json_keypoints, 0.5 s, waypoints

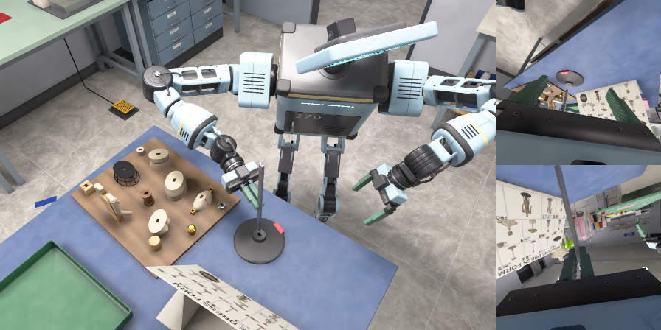R 526 -193 205, 77 60 -22, -62 79 1, 8. L 489 110 201, 13 -55 -82, 98 21 1, 110. Base. Camera 1129 -148 1092, -64 -8 -76, -12 99 0
{"right": {"points": [434.5, -265.1, 230.8, 535.0, -203.4, 204.7, 517.9, -181.7, 204.8]}, "left": {"points": [474.3, 176.3, 299.9, 552.9, 123.7, 201.5, 425.8, 96.3, 200.5]}, "base": [0.0, 0.0, 0.000]}

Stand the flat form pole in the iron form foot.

{"right": {"points": [433.7, -264.1, 218.0, 532.7, -200.1, 193.3, 520.4, -184.2, 193.4]}, "left": {"points": [474.1, 176.4, 300.0, 552.7, 123.8, 201.6, 425.6, 96.4, 200.6]}}
